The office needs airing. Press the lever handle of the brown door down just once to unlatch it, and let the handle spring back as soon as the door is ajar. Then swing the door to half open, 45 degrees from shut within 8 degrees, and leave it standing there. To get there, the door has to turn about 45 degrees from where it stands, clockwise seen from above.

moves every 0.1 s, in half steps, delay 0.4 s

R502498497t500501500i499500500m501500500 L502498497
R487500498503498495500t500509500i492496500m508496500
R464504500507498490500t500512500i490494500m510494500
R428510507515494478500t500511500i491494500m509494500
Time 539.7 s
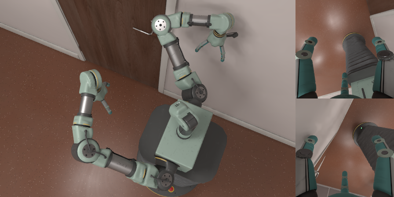C572 R580824425500600500458500409142t500418647i571541647m429541647e513778431 L436817354500600500541500591142t500582647i571459647m429459647e433770284

R391516511521490469500t500507499i491495499m509495499
R363522516525486459500t500506500i491495500m509495500e323650409
R350528519529482454500t500505500i491495500m509495500e322686385
R347534522527478453500t500506500i490494500m510494500e342714369
R350538526525476452500t500507500i490494500m510494500
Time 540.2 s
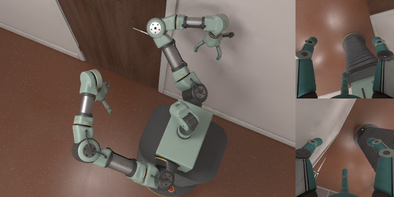C572 R572825426509599506461508408119t500432647i558533647m442533647e501785427 L437817354500600500541500591142t500582647i571459647m429459647e433770284

R353542528525472452500t500508500i490494500m510494500
R355544532524470451500t500508500i490494500m510494500
R354546537525468449500t500508500i490494500m510494500
R354548541523466448500t500508500i491495500m509495500
R355552547525464449500t500509500i495497500m505497500e548696414
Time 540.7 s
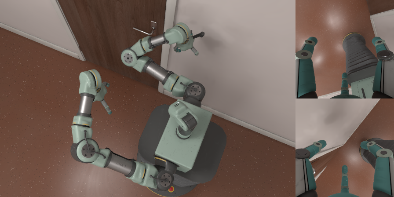C572 R545831432537589525480534408089t500443647i543525647m457525647e472822404 L436817354500600500541500591142t500582647i571459647m429459647e433769284

R360556550523462448500t500512500i496498500m504498500e570678443
R364558555525462449500t500508500i499499500m501499500e587658474
R369560561525460449500t500509498i486492496m514492496
R375562567527460449500t500504500i499500500m501500500
R380566574529460450500t500510498i490494497m510494497e611598543
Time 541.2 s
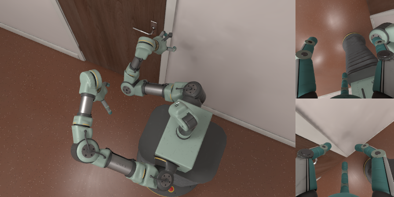C572 R518839440556567548514550414062t500457647i532519647m468519647e475861383 L436817353500600500541500591142t500582647i571459647m429459647e433770284

R386570580534462450500t500500501i506503501m494503501e617580567
R394572585537462453500
R408566583535466459500
R429556573532472466500
R456540555523480477500
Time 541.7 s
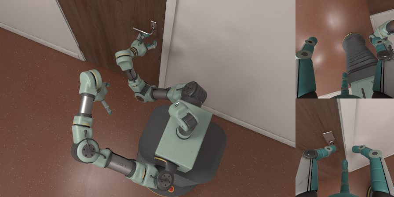C572 R494850454559537572551552432042t500468646i524514645m476514645e494884386 L436817353500600500541500591142t500582647i571459647m429459647e433770284

R478520533
hold
hold
R500494500
hold
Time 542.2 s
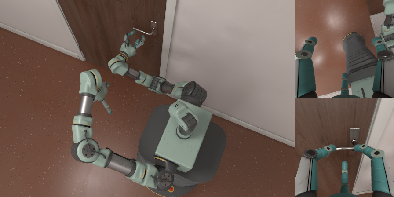C572 R480860467550510586572550452055t500464647i531517646m469517646e510888401 L436817354500600500541500591142t500582647i571459647m429459647e433770284

Rt500501500
R505498513t500510500i492496500m508496500
R510504538503498499500t500512500i490495500m510495500
R521506565t500513500i490494500m510494500
R533508583t500506500i496498500m504498500
R541506583500498500500t500504500i496498500m504498500e553466579
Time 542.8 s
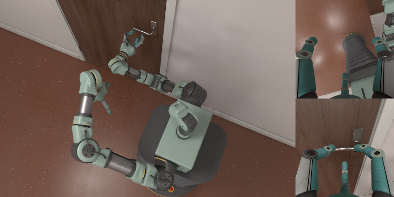C572 R479861468549509586573550453054t500465647i530517646m469517646e511888402 L436817354500600500541500591142t500582647i571459647m429459647e433770284

R540502570t500504498i496497498m504497498
R531498550t500513494i484491492m516490492
R520496531t500521489i474485484m526485484
R512494515t500519490i477487485m523487485
R506494506t500488505i511506507m489507507
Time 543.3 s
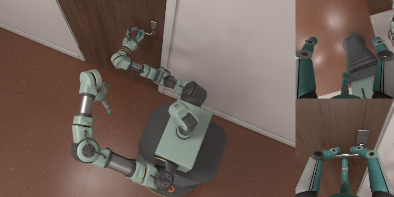C572 R484862480549508587574550454028t500480647i520512646m480512646e519883414 L436817354500600500541500591142t500582647i571459647m429459647e433770284

Rt500487506
hold
hold
hold
hold
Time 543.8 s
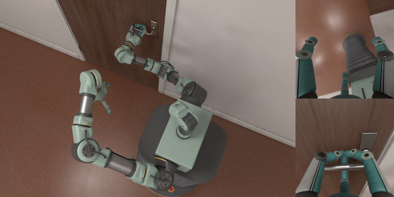C572 R487862486548508587574550455007t500487643i509505642m491505642e523881418 L436817354500600500541500591142t500582647i571459647m429459647e433770284

hold
R502494494
R503492492
hold
hold
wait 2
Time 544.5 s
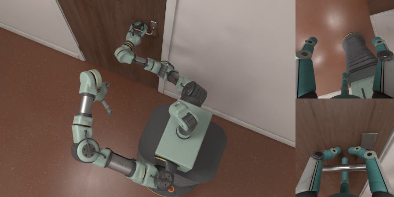C572 R487862486548508587574550455024t500480647i517510646m483510646e523881418 L436817354500600500541500591142t500582647i571459647m429459647e433770284

R499506497
R499514497498500499500
R499524497496500492500
R501530496493500486500
R503534495489500473500
R504534493484500463500
R507532493481500456500
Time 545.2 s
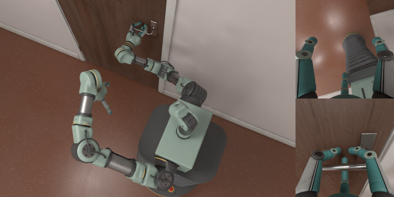C572 R487863486548508587574550454024t500480647i517510646m483510646e523882418 L436817354500600500541500591142t500582647i571459647m429459647e433770284

R510534492478500451500
R510534492478500451500
R513532492478500451500t500503499e506514487
R516530491479500449500
R518528491479500449500t500503499
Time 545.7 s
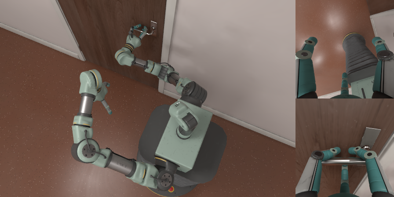C572 R487869485550506586581531451025t500478647i517510646m483510646e523885415 L436817353500600500541500591142t500582647i571459647m429459647e433770284

R519526489478500451500t500503499
R519524489480500455500t500504499
R517520490484500463500
R514514490489500471500
R509510490491500482500t500504499
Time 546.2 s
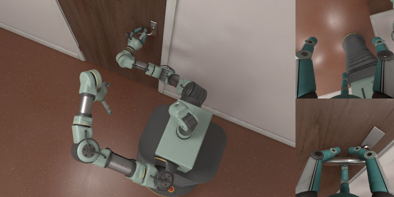C572 R489874484551502586586498449025t500479647i517510646m483510646e525888412 L436817354500600500541500591142t500582647i571459647m429459647e433770284

R506508487493502488500
R501504481t500505499
R497504479499502497500
R492500476501502503500
R490498476506504509500
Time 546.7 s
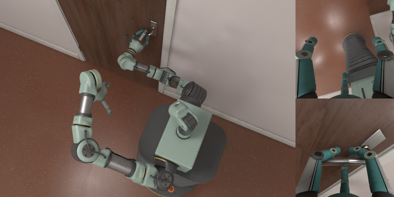C572 R491876483552499586583477449025t500479647i517510646m483510646e526890410 L436817354500600500541500591142t500582647i571459647m429459647e433770284

R484492477509504518500t500505498
R482486480514504529500t500505498
R478482483518502538500t500505498
R478478483521502543500e468482505
R478476483522502546500e469480506
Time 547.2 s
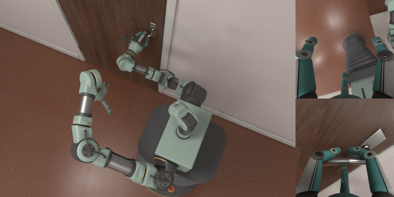C572 R489876480554500584582479447024t500479647i517510646m483510646e523890407 L436817354500600500541500591142t500582647i571459647m429459647e433770284

R478472483524504547500e468480505
R479472481524504547500e464488493
R479472481524504547500e463490487
R482472480523504545500
R483472479522504539500t500503499
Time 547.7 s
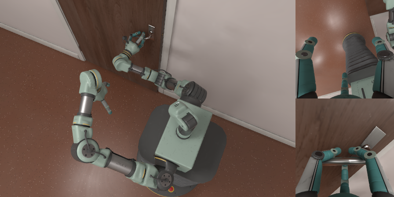C572 R485873478555503583583506445023t500481646i517510646m483510646e517888407 L436817354500600500541500591142t500582647i571459647m429459647e433769284

R486468478520504535500
R487464479517504528500t500502500
R489458481513502521500
R491454482507504514500t500501500
R490454479504504508500t500498500
